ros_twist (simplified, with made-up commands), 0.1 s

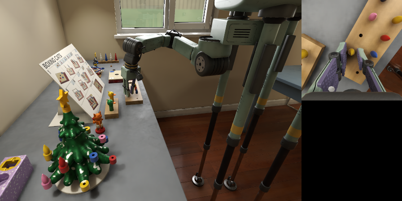R 614 -44 47, 15 -15 -98, -70 -72 0, 22. Base. Camera 432 728 422, 7 -87 -48, -100 -9 1

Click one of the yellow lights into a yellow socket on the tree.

twist: {linear: {x: 0.000, y: 0.000, z: 0.000}, angular: {x: 0.00, y: 0.00, z: 0.00}}
gripper: {position: 0.000}
cmd_vel: {linear: {x: 0.000, y: 0.000}, angular: {z: 0.00}}
